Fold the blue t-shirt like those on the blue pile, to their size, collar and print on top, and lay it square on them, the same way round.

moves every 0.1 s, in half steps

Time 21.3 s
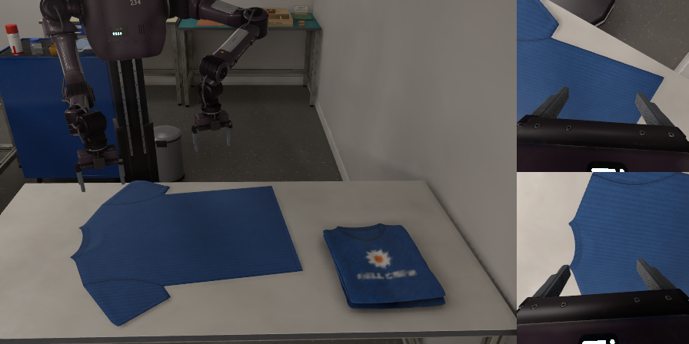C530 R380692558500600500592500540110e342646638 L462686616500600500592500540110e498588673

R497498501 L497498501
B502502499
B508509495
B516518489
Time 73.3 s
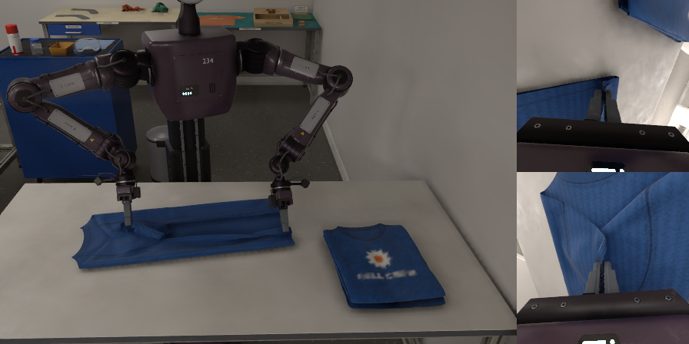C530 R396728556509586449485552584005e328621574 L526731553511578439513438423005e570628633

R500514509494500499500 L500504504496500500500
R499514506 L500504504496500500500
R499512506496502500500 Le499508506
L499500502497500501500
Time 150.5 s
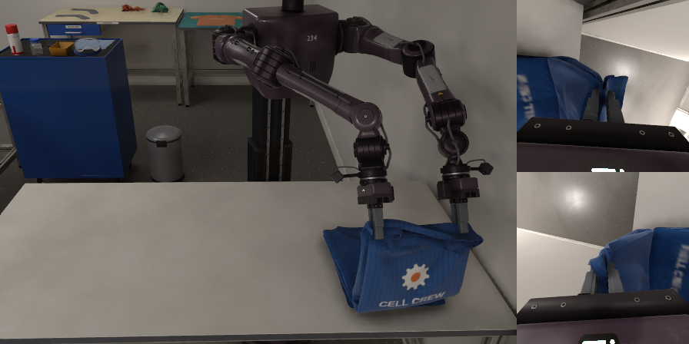C530 R574670468507582443490558581013e509589548 L627670475507582443510443419011e620594589

R494500519498500499500 L498500521
R496502520 L498500521496500500500
R495504522497500501500 L497502523
R494506524496500500500 L497504526498500499500
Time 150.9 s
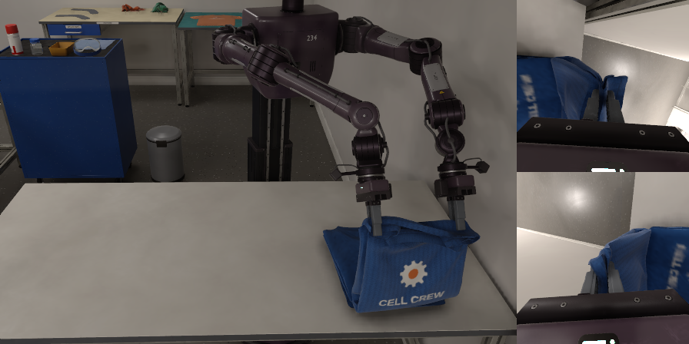C530 R574671472507581442490559580013e507588547 L627671479507581441510441420011e627593593

R495508527496500500500 L496506528496500500500
R494510528496500500500 L494508528
R493512530 L495512531496500500500
R494514533496500498500 L494516533496500500500
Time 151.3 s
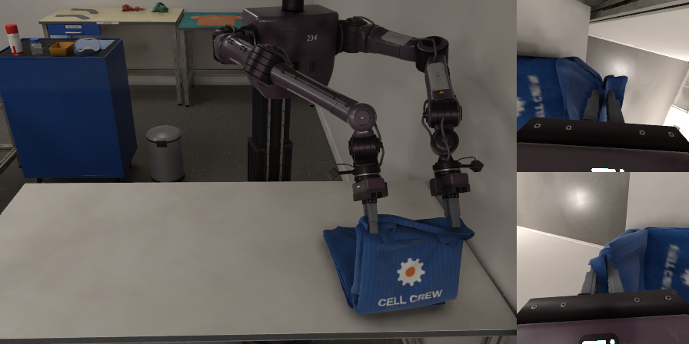C530 R573674478508579439490561579013e504587546 L627674485507579439510439422011e633593598

R494518536496500500500 L493520535496500500500
R492522536496500500500 L493522537496500500500
R492526536496500500500 L493524537496500500500
R493528537494500499500 L493526537496498500500
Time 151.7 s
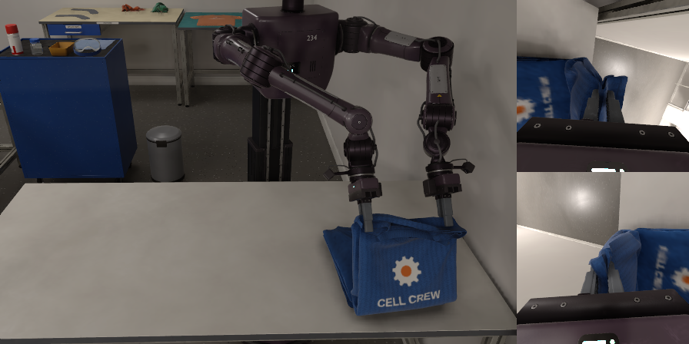C530 R572679485508577437491564577013e502589545 L626679492507577437510436424011e639595605

R492528539494500499500e506514501 L494526540494498499500
R492528539494500499500e507514504 L493530542494500499500
R493530542e509516505 L493532542494500499500
R493534542496500500500 L492532539494500499500
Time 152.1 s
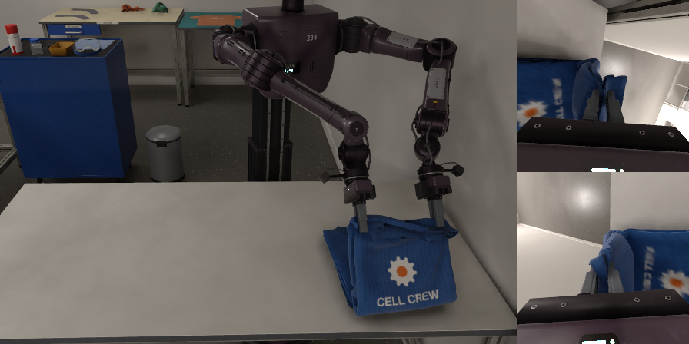C530 R572686494508575434491567574013e503591545 L625686501508574434510433426011e644598611

R492534539494500499500 L493532537
R492532536494500499500 L493530537496500500500e507512513
R493528535496500500500 L492528536494500499500
R493526535496498500500 L493528535
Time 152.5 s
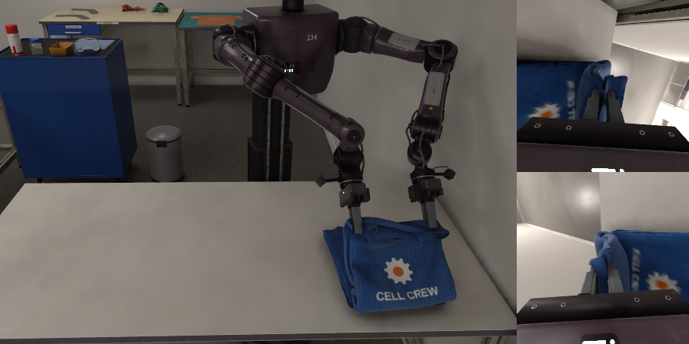C530 R571693502509572431492569571013e505596546 L624693509508572431509430429011e647601615

R493526535496498500500 L495526531496500500500
R493524530496500500500 L495522529
R494524528 L494522528496500498500
R494520524498500499500 L495520527496500498500
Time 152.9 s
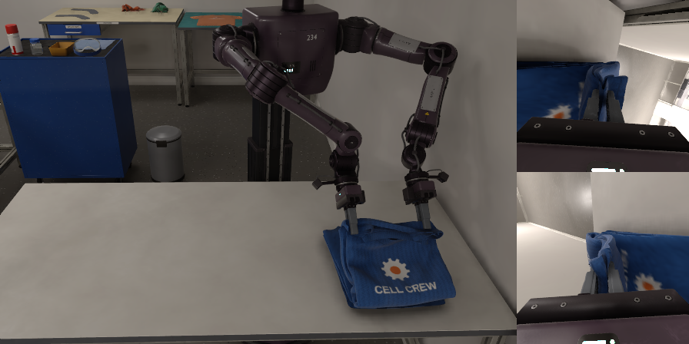C530 R570699509509570429491571570013e506601547 L623699515509570429509429430011e648604619

R494518524496500498500 L494520524
R495516522 L493516521497500501500
R496514520e512510507 L494514519
R496512516497500501500 L498512517496500498500
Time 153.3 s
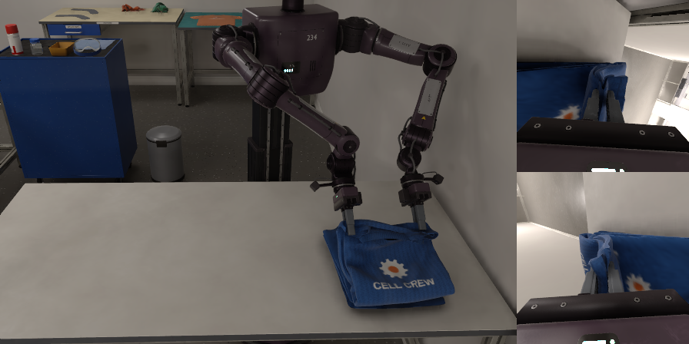C530 R569703513510569428492572569013e508604548 L622703520509569428509428431011e649606621

R495508513 L498508512
R495504509 L498504508
hold
L496498503
